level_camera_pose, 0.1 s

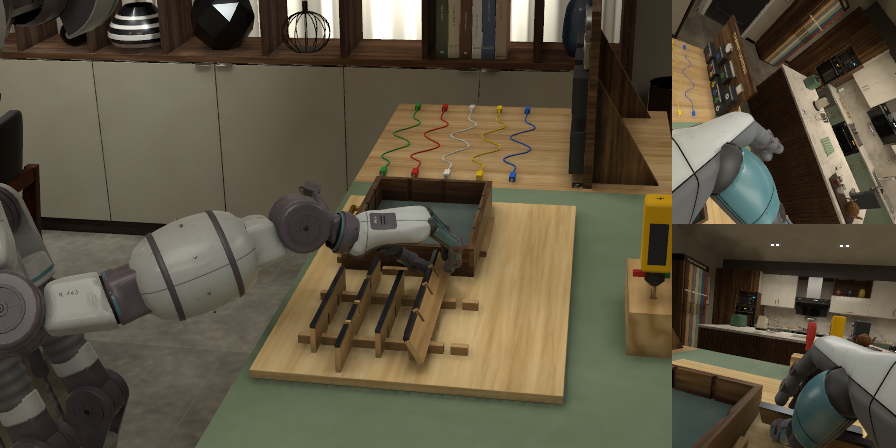R 133 741 1628, 50 77 40, 86 -46 -20, 18, tips 22 39 153, 30 77 155, 6 77 154. L 67 151 1802, 64 21 -74, -63 -40 -66, 119, tips 21 14 152, 30 -130 154, 6 -130 154. Camera 807, -1 38 92, 100 3 0
R533685657550577540586454480018t500500500i500500500m500500500 L517538700564521426437460434119t500500500i500500500m500500500

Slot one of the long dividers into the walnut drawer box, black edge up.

R533685657550577540586454480014t500503500i500497500m500497500
